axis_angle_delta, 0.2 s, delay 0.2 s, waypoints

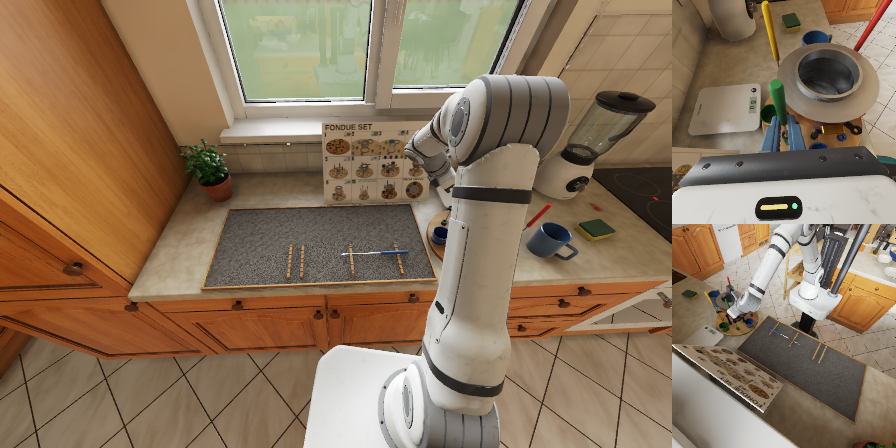R 637 -147 183, 13 -72 -68, -98 -18 0, 10. Base. Camera 1 160 687, 66 9 -75, 13 -99 0

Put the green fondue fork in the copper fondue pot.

position: 0.0 0.0 -0.8; rotation: -0.09 0.99 0.11 0.5; gripper: 0.7
base: 0.0 0.0 0.0
